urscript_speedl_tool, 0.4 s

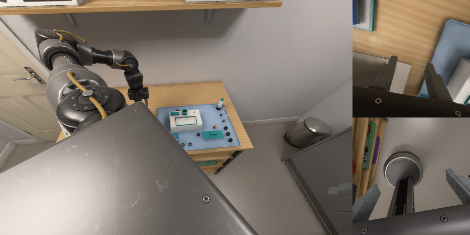R 408 341 -12, 0 100 0, 62 0 -78, 110. L -214 604 541, 0 100 0, 99 0 12, 46. Base. Head 52 54. Camera 754, 0 81 59, 100 0 0

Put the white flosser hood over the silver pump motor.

speedl(in_tool([0.001, 0.001, 0.000, 0.00, 0.00, 0.00]), a=5) # right
rq_move(0) # right
speedl(in_tool([-0.029, 0.200, 0.005, 0.00, 0.00, 0.00]), a=5) # left
rq_move(148) # left
set_base([0.000, 0.000, 0.000])
set_head([0.00, 0.00])
